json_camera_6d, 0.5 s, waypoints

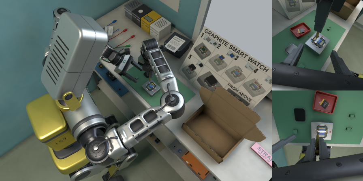R 72 -84 1072, 5 50 86, 82 47 -32, 8. L 10 -84 1105, 76 54 35, -37 81 -45, 70. Base. Camera 1017, -5 -50 -86
{"right": {"position": [0.072, -0.084, 1.072], "rotation": [0.566, -0.726, 0.391, 0.823, 0.469, -0.321], "gripper": 0.008}, "left": {"position": [0.010, -0.084, 1.105], "rotation": [0.527, -0.213, -0.823, -0.372, 0.813, -0.449], "gripper": 0.070}, "base": [0.000, 0.000, 0.000]}

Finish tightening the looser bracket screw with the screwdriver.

{"right": {"position": [0.083, -0.072, 1.064], "rotation": [0.020, -0.864, 0.503, 0.999, -0.008, -0.053], "gripper": 0.000}, "left": {"position": [0.010, -0.084, 1.106], "rotation": [0.527, -0.213, -0.823, -0.372, 0.812, -0.449], "gripper": 0.070}, "base": [0.000, 0.000, 0.000]}
